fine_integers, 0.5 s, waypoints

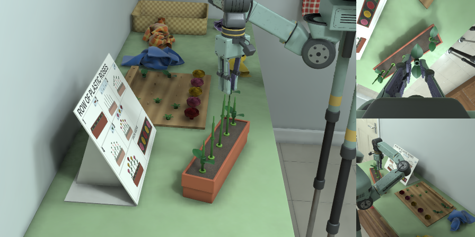R 534 325 234, 0 0 -100, -79 -61 0, 21. Base. Camera 603 1711 806, 5 -89 -44, -100 -7 3
53401,32502,23409,-28189,13839,3,2059,0,0,0

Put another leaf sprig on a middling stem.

53182,32519,21363,-28194,13831,34,1545,-7,0,0
